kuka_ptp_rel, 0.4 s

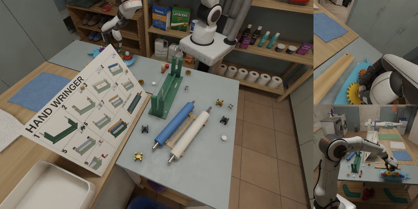R joints 14 16 106 -57 46 67, 631 -235 86, 1 0 -100, 45 -89 0, 10, tips 21 50 176, 34 82 179, 8 81 177, -14 60 79, -31 60 72. Torso joints 465. Base. Camera 984 503 593, -40 -43 -81, -73 68 0

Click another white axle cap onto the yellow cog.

PTP_REL {A1 -0.07, A2 -0.12, A3 0.29, A4 -0.14, A5 -0.09, A6 0.28}
GRIP(0.0)
SET_index({index_x 0.3, index_y -1.6, index_z -1.5})
